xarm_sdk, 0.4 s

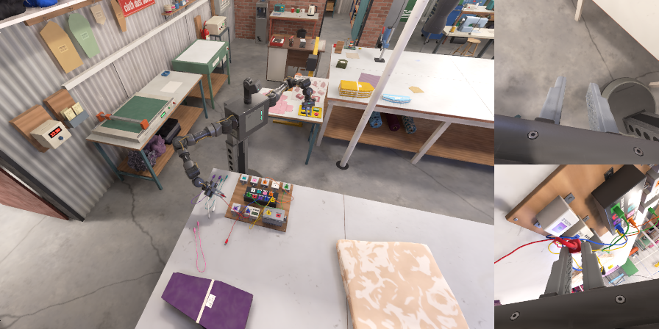R 385 -596 1044, 60 47 -65, -29 88 37, 13. L 334 523 1164, 46 -27 -85, -50 -87 0, 27. Base. Camera 1160 -1067 2391, -48 45 -75, 69 72 -1
right.set_servo_cartesian([384.5, -596.1, 1043.9, 150.1, 41.3, 177.3])
right.set_gripper_position(98)
left.set_servo_cartesian([334.3, 523.2, 1164.4, 179.7, -31.9, -29.8])
left.set_gripper_position(207)
base.move(0.0, 0.0, 0.0)

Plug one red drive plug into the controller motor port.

right.set_servo_cartesian([407.1, -561.2, 1117.2, 136.8, 17.1, 143.7])
right.set_gripper_position(0)
left.set_servo_cartesian([334.4, 523.1, 1164.6, 179.7, -31.9, -29.8])
